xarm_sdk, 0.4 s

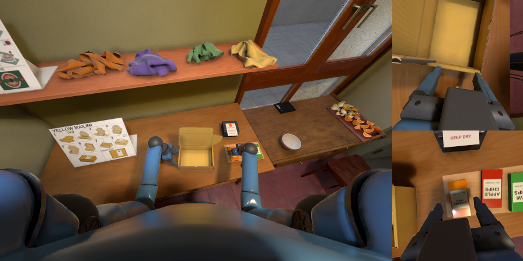R 487 -270 77, 37 6 -93, 16 -99 0, 75. L 440 134 82, 0 -39 -92, -100 0 0, 79. Base. Head 0 56. Camera 99 0 913, 56 0 -83, 0 -100 0
right.set_servo_cartesian([486.7, -270.2, 77.3, -179.9, -22.2, 9.4])
right.set_gripper_position(680)
left.set_servo_cartesian([440.1, 133.6, 82.1, 180.0, -22.7, -90.1])
left.set_gripper_position(717)
base.move(0.0, 0.0, 0.0)
head.move(0.0, 56.0)

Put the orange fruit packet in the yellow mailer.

right.set_servo_cartesian([494.3, -273.4, 31.0, -180.3, -21.9, 8.3])
left.set_servo_cartesian([439.4, 134.0, 77.0, 180.0, -22.0, -90.2])
left.set_gripper_position(719)
base.move(0.0, 0.1, 0.0)
head.move(0.1, 56.0)
